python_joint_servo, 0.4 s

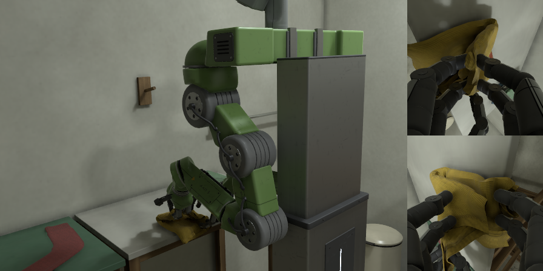R joints -64 -27 13 123 116 96 27, 349 35 38, 70 14 -70, -70 -4 -71, 49, tips 18 -34 147, 18 31 146, -18 34 147, -18 -34 147. L joints -1 -49 24 135 41 -82 -165, 370 120 79, 62 -30 -72, 75 -5 66, 2, tips 19 6 146, 18 -12 147, -18 -7 148, -18 8 148. Torso joints 684. Base. Camera -649 823 579, 76 -62 -20, -64 -77 -4
right.servo_j([-1.126, -0.468, 0.229, 2.147, 2.017, 1.678, 0.464])
right.gripper.move(0.049)
right.move_thumb(0.018, -0.034, 0.147)
right.move_index(0.018, 0.031, 0.146)
right.move_middle(-0.018, 0.034, 0.147)
right.move_ring(-0.018, -0.034, 0.147)
left.servo_j([-0.020, -0.862, 0.419, 2.351, 0.718, -1.429, -2.882])
left.gripper.move(0.002)
left.move_thumb(0.019, 0.006, 0.146)
left.move_index(0.018, -0.012, 0.147)
left.move_middle(-0.018, -0.007, 0.148)
left.move_ring(-0.018, 0.008, 0.148)
torso.move(0.684)
base.move(0.000, 0.000, 0.000)

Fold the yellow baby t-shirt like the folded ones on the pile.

right.servo_j([-1.066, -0.466, 0.232, 2.160, 2.103, 1.624, 0.430])
right.gripper.move(0.041)
right.move_thumb(0.018, -0.029, 0.147)
right.move_index(0.018, 0.028, 0.146)
right.move_middle(-0.018, 0.029, 0.147)
right.move_ring(-0.018, -0.029, 0.147)
left.gripper.move(0.000)
left.move_thumb(0.018, -0.025, 0.125)
left.move_index(0.018, 0.033, 0.115)
left.move_middle(-0.018, 0.038, 0.112)
left.move_ring(-0.018, -0.038, 0.112)
